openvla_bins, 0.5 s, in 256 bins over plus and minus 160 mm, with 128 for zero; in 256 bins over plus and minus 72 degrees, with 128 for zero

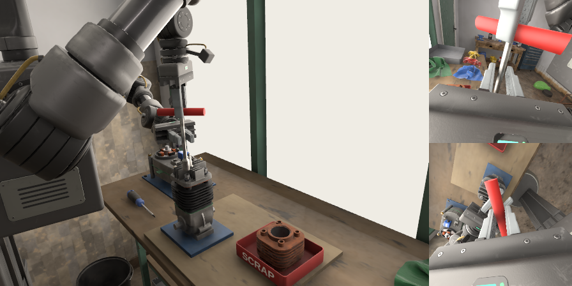R -83 -77 777, 7 94 32, -23 33 -92, 19. L -75 -10 788, 38 24 -89, -92 18 -35, 22. Base. Camera 565, -6 -94 -32

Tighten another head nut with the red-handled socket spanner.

128 133 130 128 128 128 1 128 128 128 128 128 128 50 128 128 128
